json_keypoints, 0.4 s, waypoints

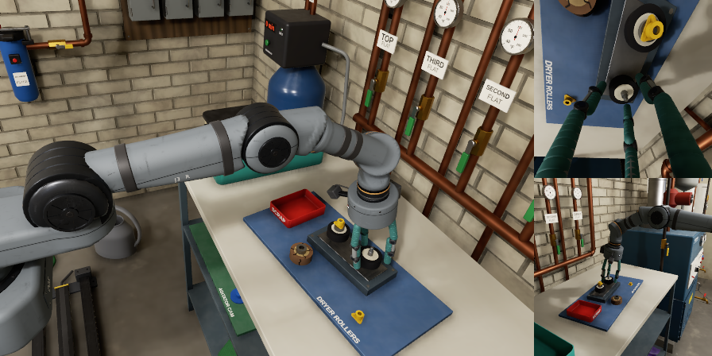R 792 1 925, 21 0 -98, 27 96 6, 66. Base. Camera 280 -504 1602, 34 74 -58, 92 -38 7
{"arm": {"points": [766.9, 0.8, 1042.4, 780.4, -40.0, 922.4, 804.0, 42.6, 927.8]}, "base": [0.0, 0.0, 0.000]}

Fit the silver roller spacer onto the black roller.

{"arm": {"points": [761.9, 5.0, 1067.8, 775.5, -35.7, 947.8, 799.1, 46.8, 953.3]}, "base": [0.0, -0.2, 0.000]}
